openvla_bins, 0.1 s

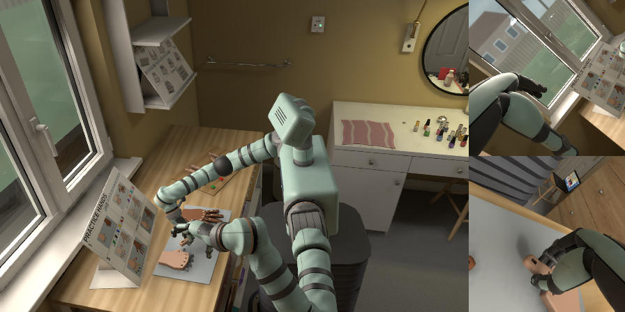R -191 342 1421, 3 81 58, 67 41 -62, 15, tips 12 25 104, 18 53 105, 4 53 105. L -104 220 875, -35 64 69, 82 56 -11, 81, tips 13 10 103, 18 -89 104, 3 -90 105. Base. Camera 1930, -3 -82 -58

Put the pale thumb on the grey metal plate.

128 128 128 128 128 128 2 128 128 128 128 128 128 128 128 128 128 128 128 128 128 128 255 128 128 128 128 128 128 128 128 128 128 128 128
